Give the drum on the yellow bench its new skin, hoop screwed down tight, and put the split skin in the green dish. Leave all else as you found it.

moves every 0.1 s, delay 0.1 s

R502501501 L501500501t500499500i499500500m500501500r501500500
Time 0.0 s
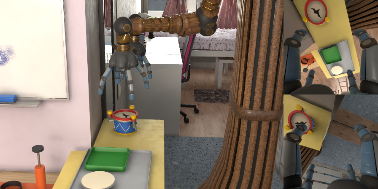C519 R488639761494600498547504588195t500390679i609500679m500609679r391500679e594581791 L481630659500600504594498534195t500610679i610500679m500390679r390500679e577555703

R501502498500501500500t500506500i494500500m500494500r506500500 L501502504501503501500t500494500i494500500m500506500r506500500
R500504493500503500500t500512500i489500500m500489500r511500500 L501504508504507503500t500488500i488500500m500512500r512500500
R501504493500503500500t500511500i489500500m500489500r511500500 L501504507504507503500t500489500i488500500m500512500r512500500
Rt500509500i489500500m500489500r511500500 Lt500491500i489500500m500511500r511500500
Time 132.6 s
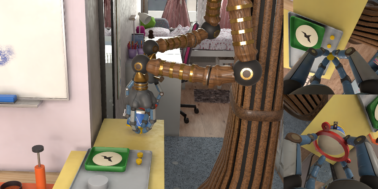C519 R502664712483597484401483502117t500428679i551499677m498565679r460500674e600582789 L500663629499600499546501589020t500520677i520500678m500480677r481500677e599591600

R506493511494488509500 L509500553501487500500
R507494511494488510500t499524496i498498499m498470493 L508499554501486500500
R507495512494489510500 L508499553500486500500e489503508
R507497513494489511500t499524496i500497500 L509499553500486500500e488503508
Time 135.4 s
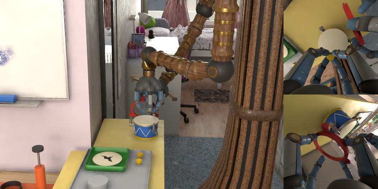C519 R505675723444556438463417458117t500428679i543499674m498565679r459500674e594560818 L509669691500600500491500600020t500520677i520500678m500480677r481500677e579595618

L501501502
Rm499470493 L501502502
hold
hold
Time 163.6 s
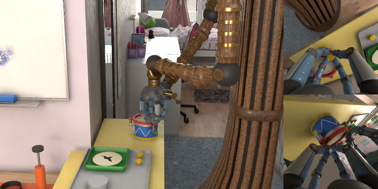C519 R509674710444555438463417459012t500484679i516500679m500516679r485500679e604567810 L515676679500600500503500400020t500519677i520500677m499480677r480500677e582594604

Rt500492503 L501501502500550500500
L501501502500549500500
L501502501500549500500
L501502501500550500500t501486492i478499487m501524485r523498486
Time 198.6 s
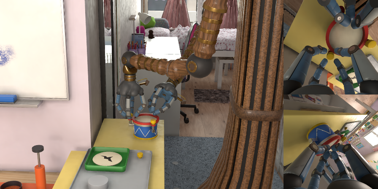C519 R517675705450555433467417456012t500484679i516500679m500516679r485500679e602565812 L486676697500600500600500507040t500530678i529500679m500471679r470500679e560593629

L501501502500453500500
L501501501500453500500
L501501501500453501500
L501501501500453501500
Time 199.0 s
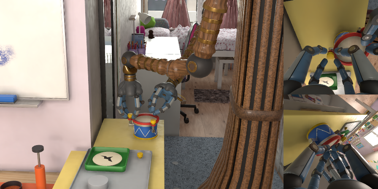C519 R517675705450555433467417456012t500485679i516500679m500516679r485500679e602565812 L486676697500600500570500571040t500530678i529500679m500471679r470500679e561593629

L500501501500453500500
L500501501500453500500t500497500i497500500m500503500r503500500
L501501502500453500500t500492500i491500500m500508500r509500500
L502501502500455500500t500498500i498500499m500502499r502500499
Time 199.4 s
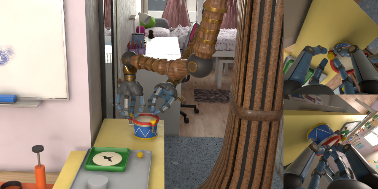C519 R517675705450555433467417456012t500484679i516500679m500516679r485500679e602565812 L486676697500600500506500600034t500527679i527500679m500473679r473500679e561593630

L501501501500469500500t500494497i490500495m500510495r510500495
Lt500497500i497500500m500503500r504500500
Lt500497501m500502502r502500502
Lt500504502i505500502r495500502
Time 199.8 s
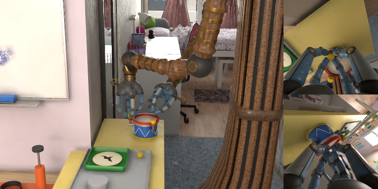C519 R517675705450555433467417456012t500484679i516500679m500516679r485500679e602565812 L486676697500600500478500598025t500522678i522500678m500478678r478500679e561593630

L501501501500501500500t500499500i498500499m500501500r502500499
L501501501500516500500t500492496i488500494m500511494r512500494
L500501502500536500500t500485493i480500490m500518490r520500490
L501501502500546500500t500484491i477500487m500521487r522500487
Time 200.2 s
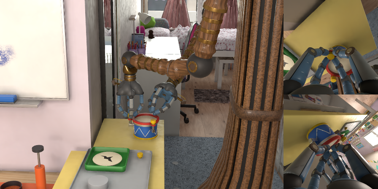C519 R517675705450555433467417456012t500485679i516500679m500516679r485500679e602565812 L486676697500600500505500600021t500521678i520499677m500481677r480500677e561593630

L501500501500547500500t500484491i476501486m500523486r524500486
L501500501500547500500
L501501501500548500500
L501501501500548500500
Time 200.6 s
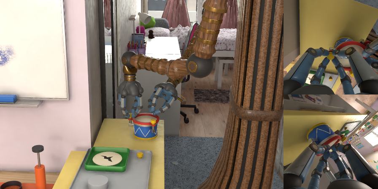C519 R517675705450555433467417456012t500485679i516500679m500516679r485500679e602565812 L486676697500600500570500571020t500520678i520499677m500481677r481500677e561593629

L501501501500547500500
Rt500494502 L501501502500547500500
L501501502500548500500
L501500501500548500500
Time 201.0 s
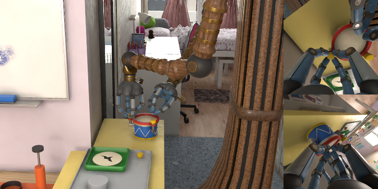C519 R517675705450555433467417456012t500484678i516500679m500516679r485500679e602565812 L486676697500600500600500507020t500520678i520499677m500481677r481499677e560593629

Rt500494503 L501501501500547500500
L501501501500547500500
L501501501500547500500i476502486m501522487
L502501502500547500500
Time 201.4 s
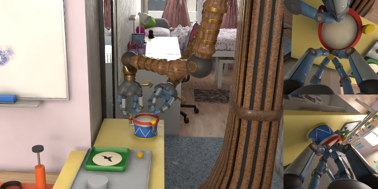C519 R517675705450555433467417456012t500484678i516500679m500516679r485500679e602565812 L486676697500600501579500439020t500520678i520499677m500481677r481499677e560593629

L502500502500548500500
L501500501500548500500
L501501501500547500500
L501501501500547500500
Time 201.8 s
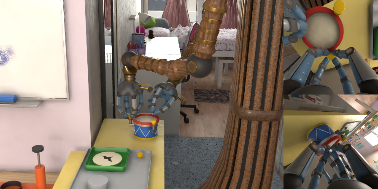C519 R517675705450555433467417456012t500484678i516500679m500516679r485500679e602565812 L486676697500600501519500402020t500520678i520500677m500481677r481499677e560593629

L501501502500548500500
L501500502500548500500
L501500501500547500500
L501501501500547501500
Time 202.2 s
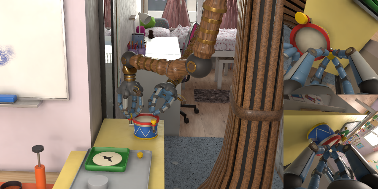C519 R517675705450555433467417456012t500484678i516500679m500516679r485500679e602565812 L486676697501600500448501414020t500520678i520500677m500481677r481500677e560593629

L501501501500547501500
L500500501500547500500
L500500502500548500500
L500500502500548500500
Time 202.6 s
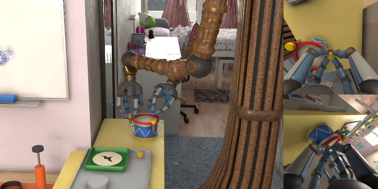C519 R517675705450555433467417456012t500484678i516500679m500516679r485500679e602565812 L486676697500600500404500470020t500520678i520500677m500481677r481499677e559593628

L500500501500541500500t500490494i484501491m501514492r516500491
L500500501500521500500t500498499i496500498m500504498r504500498
L501500501500498501500t500501500i501500500m500499500r499500500
L501501501500475501500t500501500i501500500m500499500r499500500
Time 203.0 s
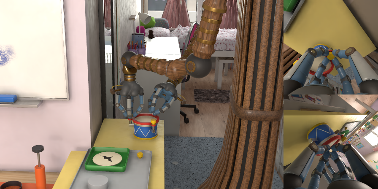C519 R517675705450555433467417456012t500484678i516500679m500516679r485500679e602565812 L486676697500600500400500503022t500521678i521499678m500480678r480499678e559593628

L501501501500459500500t500502500i502500500m500499500r498500500
Rt500495503 L500501501500453500500t500502499i502500499m500498499r498501499
L500501501500452500500t500506500i506500500m500493500r493501500
L501501502500453500500i506500501m499491501r493501501
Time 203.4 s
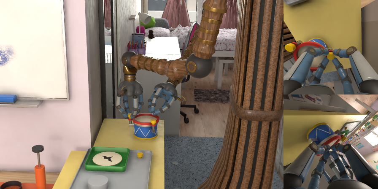C519 R517675705450555433467417456011t500485679i516500679m500516679r485500679e602565812 L486676697500600500420500440028t500525678i524500677m500477677r477499677e560593628

L501501502500453499500t500505501i505500501
Rt500494503 L501501501500453499500i503500501m500497501
L501501501500453500500
L501501501499453500500r499500500
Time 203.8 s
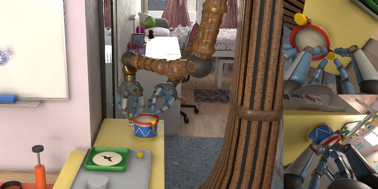C519 R517675705450555433467417456011t500485679i516500679m500516679r485500679e602565812 L486676697500600500479501402040t500529678i529500679m500470679r471500679e560593629

L501501501500453500500
L500501502500453500500
L501501501500453500500
L500501501500453500500
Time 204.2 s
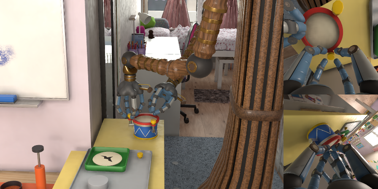C519 R517675705450555433467417456011t500485679i516500679m500516679r485500679e602565812 L486676697500600500549500413040t500530679i529500679m500470679r471500678e560593629

L501501501500453500500
L501501501500453500500
L501501501500453500500
L501501502500453500500
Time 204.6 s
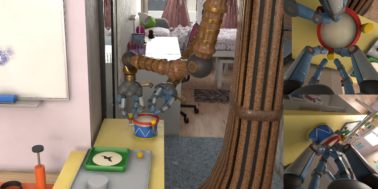C519 R517675705450555433467417456011t500485679i516500679m500516679r485500679e602565812 L486676697500600500594500467040t500530679i529500679m500470679r471500678e561593629

Rt500493502 L500501502500453500500
L500501501500453500500
L501501501500453500500
L502501501500453500500
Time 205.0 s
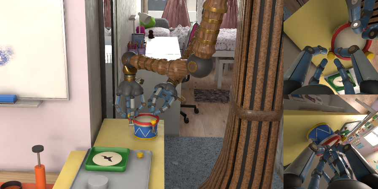C519 R517675705450555433467417456012t500484678i516500679m500516679r485500679e602565812 L486676697500600500592500538040t500530679i529500679m500470679r471500678e560593629

Rt500494503 L501501501500453500500
L500500501500453500500
L501500502500453500500
L501501502500453501500t500498500i498500500m500502500r501500500
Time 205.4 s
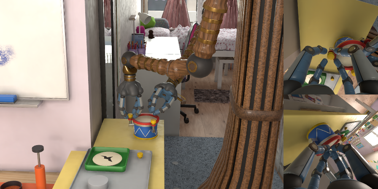C519 R517675705450555433467417456012t500484678i516500679m500516679r485500679e602565812 L486676697500600500544500590040t500530679i529500679m500470679r471500678e561593630

L501501501500453501500t500493500i493500500m500508500r507500500
L501501501500453500500t500496500i498500499m500503499r503500500
L501501501500466500500t500494497i489500495m500511495r510500495
Rt500494503 L501501502500485500500t500497500i496500500m500504500r503500500
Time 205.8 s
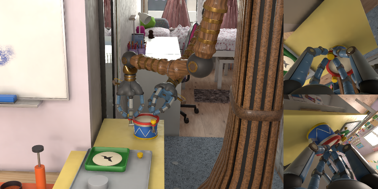C519 R517675705450555433467417456012t500484678i516500679m500516679r485500679e602565812 L486676697500600500481500598028t500524678i524500677m500476677r476500678e561593630

Lt500497501i498500501r502500501
Li505500502m500495502r495500503
Rt500495504 Lt500501500i499500500m500501500r500501500
L501502501500513500500t500496497i492500496m500509496r507500496
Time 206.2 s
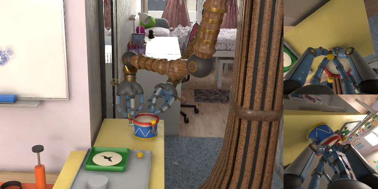C519 R517675705450555433467417456011t500485679i516500679m500516679r485500679e602565812 L486676697500600500478500598026t500522679i524500678m500476679r476500679e561593630

L501501501500532500500t500491495i485500493m500516493r515500493
L501501501500544500500t500487493i481500490m500520489r519500490
L501501501500548500500t500486493i480501489m501520488r518500490
Rt500493502 L501500501500548500500t500485492i477501487m501522487r520500489
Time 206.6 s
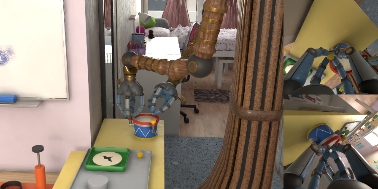C519 R517675705450555433467417456011t500485680i516500679m500516679r485500679e602565812 L486676697500600500537500593020t500520677i520499677m499480678r481500677e561593629

L501500501500547500500t500485491i477501486m501523486r521500488
L501500501500547500500
L500501502500548500500
L500501502500548500500
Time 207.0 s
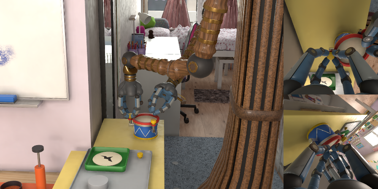C519 R517675705450555433467417456011t500485679i516500679m500516679r485500679e602565812 L486676697500600500589500545020t500520677i520499677m499481678r481500677e561593629

L501500501500547500500
L501500501500547500500
L501501501500547500500
L501501501500548500500
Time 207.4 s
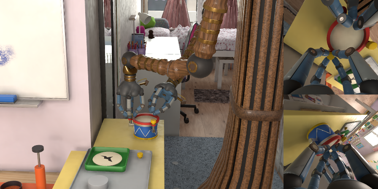C519 R517675705450555433467417456011t500485679i516500679m500516679r485500679e602565812 L486676697500600501597500475020t500520677i520499677m499481678r481500677e561593629

L501500501500548500500
L501500501499547500500m502523486
L501501502499547500500
L501501502500547500500
